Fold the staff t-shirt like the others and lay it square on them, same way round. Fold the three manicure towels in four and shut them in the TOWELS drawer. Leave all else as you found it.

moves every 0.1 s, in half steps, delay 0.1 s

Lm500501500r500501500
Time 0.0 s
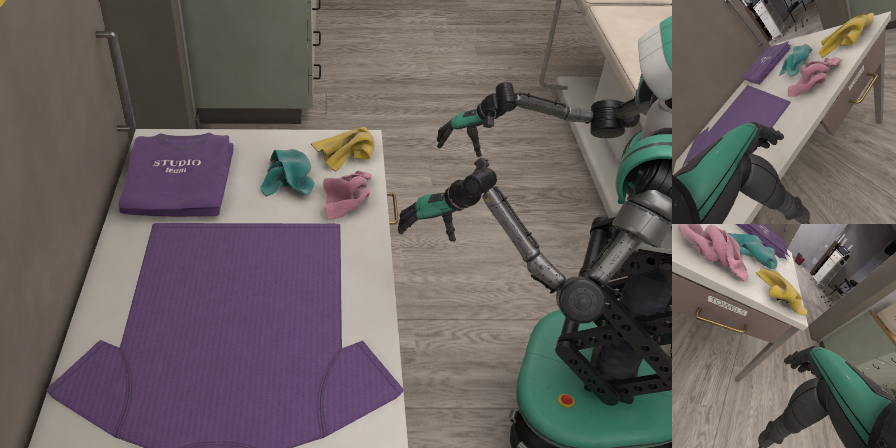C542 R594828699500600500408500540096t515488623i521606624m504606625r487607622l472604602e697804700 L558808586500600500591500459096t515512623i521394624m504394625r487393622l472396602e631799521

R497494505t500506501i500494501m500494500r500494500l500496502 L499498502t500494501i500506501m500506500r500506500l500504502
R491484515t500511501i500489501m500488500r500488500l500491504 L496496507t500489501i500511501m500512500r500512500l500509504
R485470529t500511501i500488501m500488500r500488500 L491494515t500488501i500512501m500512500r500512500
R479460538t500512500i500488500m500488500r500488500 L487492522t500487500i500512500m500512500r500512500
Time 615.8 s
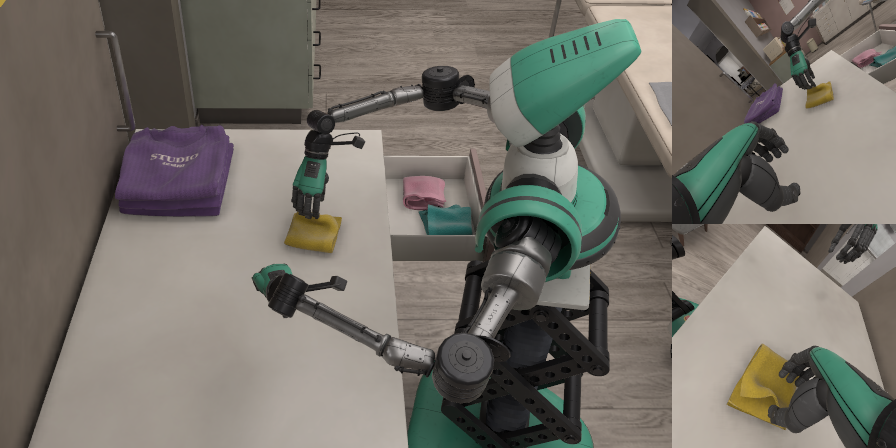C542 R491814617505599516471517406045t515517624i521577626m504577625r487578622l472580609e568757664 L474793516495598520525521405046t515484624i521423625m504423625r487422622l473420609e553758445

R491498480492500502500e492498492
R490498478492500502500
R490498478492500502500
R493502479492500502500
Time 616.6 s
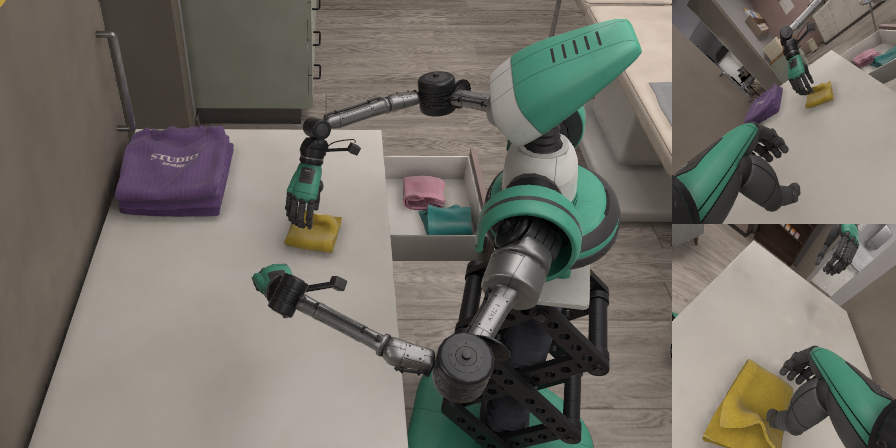C542 R487815608502600505470505405052t515513624i521580626m504580625r487581622l472583609e566759661 L474793516495598520525521405046t515484624i521423625m504423625r487422622l473420609e553758445

R496516483491500504500
R497520488492500502500
R499520494494500501500
R502522501496500501500
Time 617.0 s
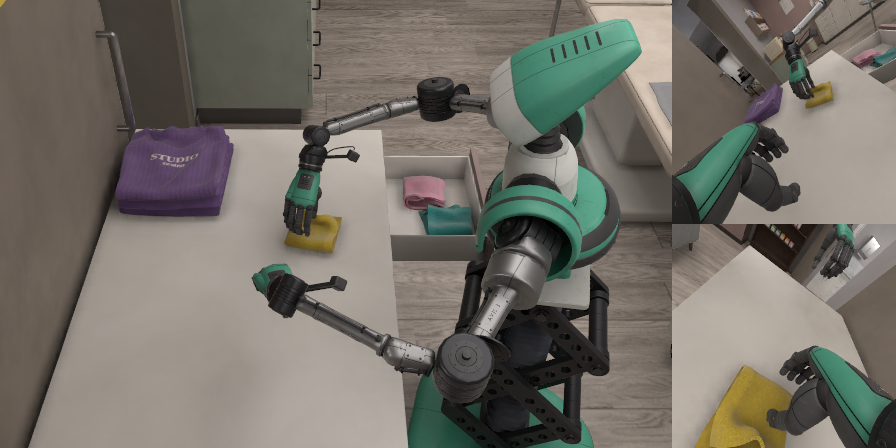C542 R485818605500600499470499405052t515513624i521580626m504580625r487581622l472583609e565762659 L474793516495598520525521405046t515484624i521423625m504423625r487422622l473420609e553758445

R504522507
R505522511
R507520513
R508518515
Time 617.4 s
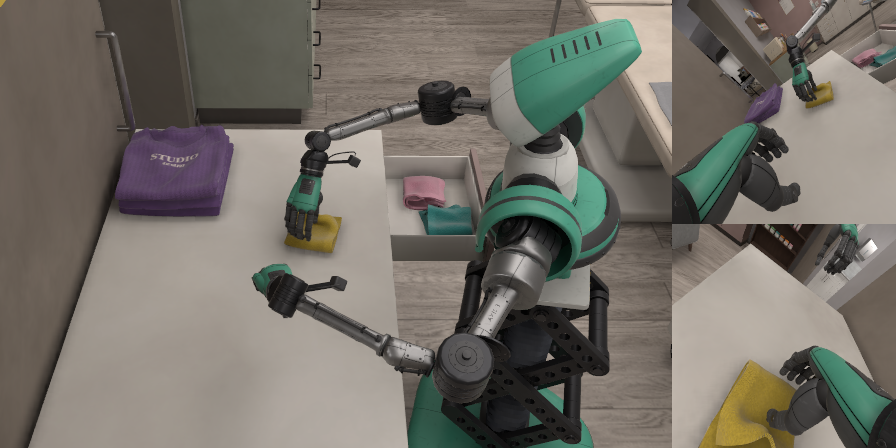C542 R486823606500600498470498405052t515513624i521580626m504580625r487581622l472583609e567765659 L474793516495598520525521405046t515484624i521423625m504423625r487422622l473420609e553758445

R508516515
R508512515
R507506511
R503502505
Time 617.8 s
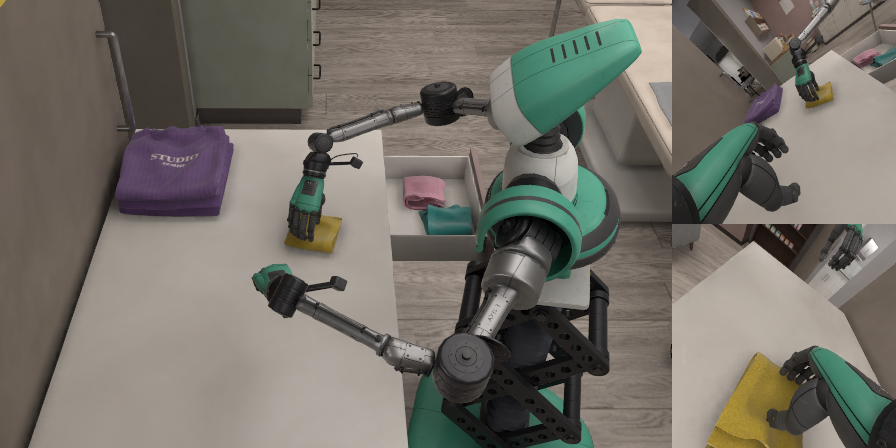C542 R488826609500600498470498405052t515513624i521580626m504580625r487581622l472583609e568766661 L474793516495598520525521405046t515484624i521423625m504423625r487422622l473420609e553758445

R502500501
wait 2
R500500500
R500502500
R500506500
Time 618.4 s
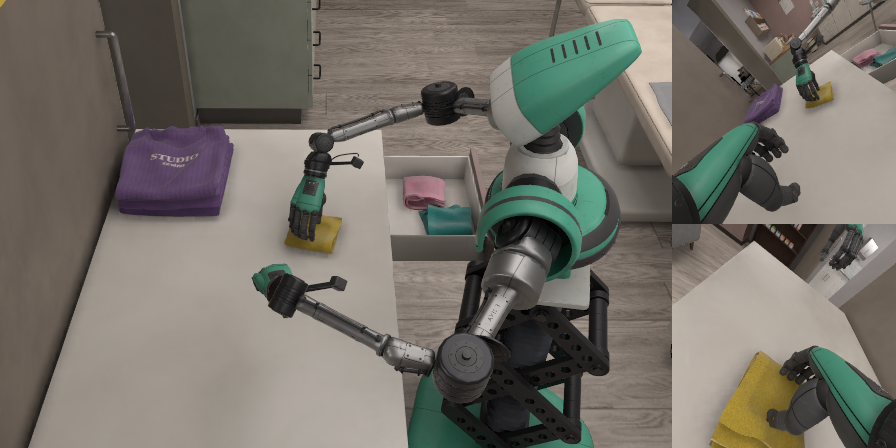C542 R488826609500600498470498405052t515513624i521580626m504580625r487581622l472583609e569766661 L474793516495598520525521405046t515484624i521423625m504423625r487422622l473420609e553758445

R500508500
R500506500
R500506500
R500508500
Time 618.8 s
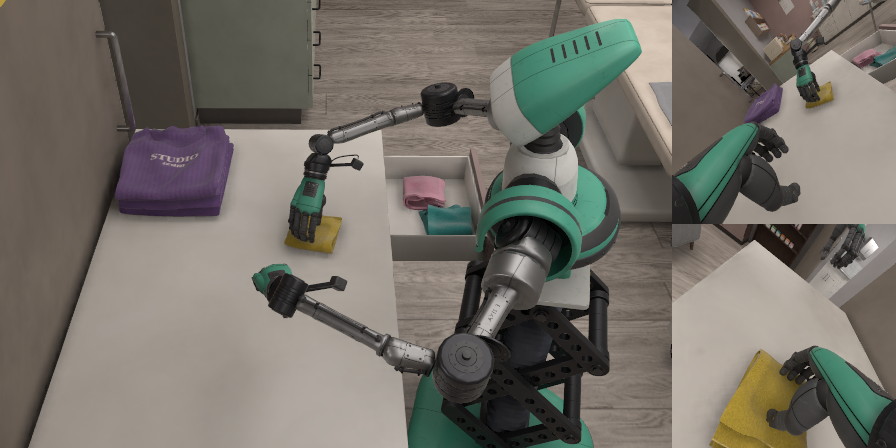C542 R488828609500600498470498405052t515513624i521580626m504580625r487581622l472583609e569767661 L474793516495598520525521405046t515484624i521423625m504423625r487422622l473420609e553758445

hold
R500504500
R502504500
R502506500t499501500
R500506500
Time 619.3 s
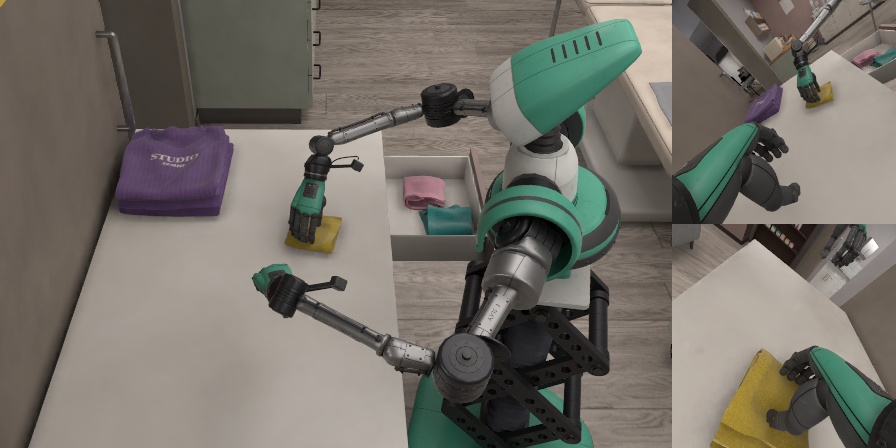C542 R488828609500600498470498405052t515513624i521580626m504580625r487581622l472583609e569767661 L474793516495598520525521405046t515484624i521423625m504423625r487422622l473420609e553758445

Ri500500499
R500506500
hold
hold
R500506500
Rm500501501
Rt500502500i500500501
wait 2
R502506501t500506500i500495500m500495500r500495500l500495500
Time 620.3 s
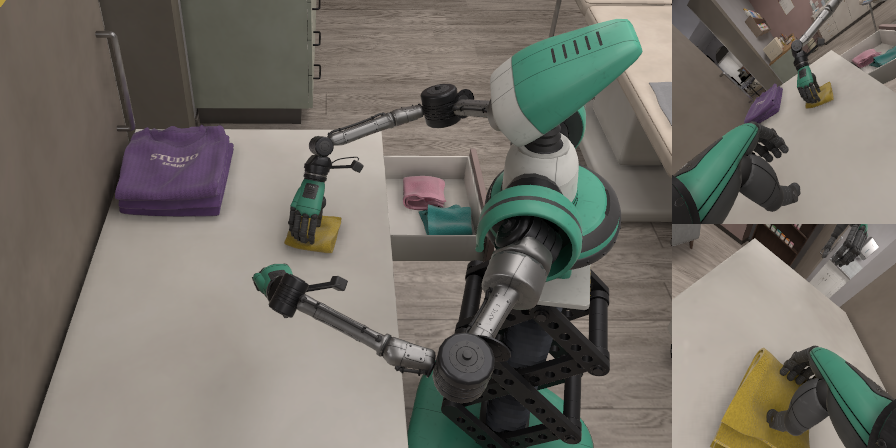C542 R488829609500600498470498405052t515513624i521580626m504580625r487581622l472583609e569768660 L474793516495598520525521405046t515484624i521423625m504423625r487422622l473420609e553758445

R503508503t500505500
R501508504t500505500i500495500m500495500r500495500l500495500
R501506504t500505500i500495500m500494500r500494500l500495500
R501506506i500495500r500494500l500495500
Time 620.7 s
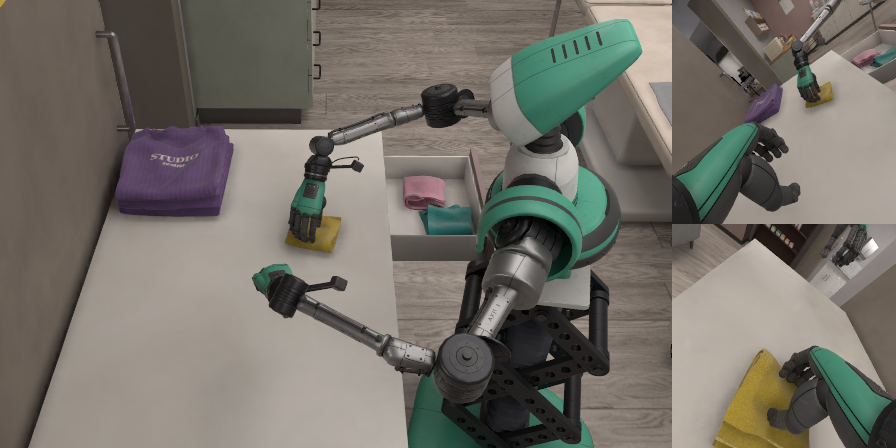C542 R488829610500600498470498405046t515515625i521576626m504576626r487576622l472577609e569768661 L474793515495598520525521405046t515484624i521423625m504423625r487422622l473420609e553758445

R501508506t500505500i500494500m500494500r500494500l500495500
R501508506t500505500i500494500m500494500r500494500l500495500
R501508506t500506500i500494500m500494500r500494500l500495500
R501508506t500506500i500494500m500494500r500494500l500495500
